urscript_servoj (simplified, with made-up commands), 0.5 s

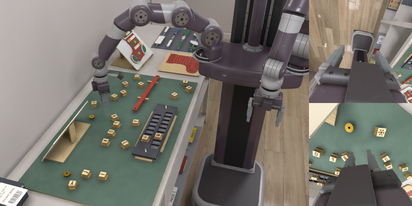R joints 65 54 16 73 0 37 -12, 263 -624 76, 0 1 -100, -81 -59 0, 39. L joints -21 10 29 116 0 25 21, 341 80 188, 0 0 -100, 0 -100 0, 94. Torso joints 781. Base. Camera 1367 -1 991, -76 -26 -60, -31 95 -2
right: servoj([1.1358, 0.9469, 0.2855, 1.2701, 0.0034, 0.6421, -0.2016])
right: rq_move(150)
left: servoj([-0.3644, 0.1755, 0.5017, 2.0288, 0.0056, 0.4344, 0.3590])
left: rq_move(0)
set_torso([0.781])
set_base([0.000, 0.000, 0.0000])

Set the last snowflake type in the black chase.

right: servoj([1.2472, 1.1948, 0.1426, 0.9513, -0.0001, 0.8412, -0.0334])
left: servoj([-0.3623, 0.1759, 0.5020, 2.0288, 0.0048, 0.4342, 0.3576])
